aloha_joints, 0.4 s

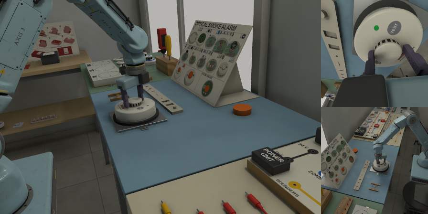R joints -21 31 10 104 -22 53 81, 499 234 66, 0 0 -100, -87 -50 0, 59. Torso joints 440. Base. Camera 301 -621 384, 28 88 -38, 94 -34 -9
[-0.359, 0.546, 0.182, 1.818, -0.377, 0.921, 1.414, 0.81, 0.440, 0.000, 0.000, 0.000]

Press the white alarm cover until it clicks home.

[-0.354, 0.493, 0.183, 1.847, -0.371, 0.945, 1.405, 0.81, 0.440, 0.000, 0.000, 0.000]
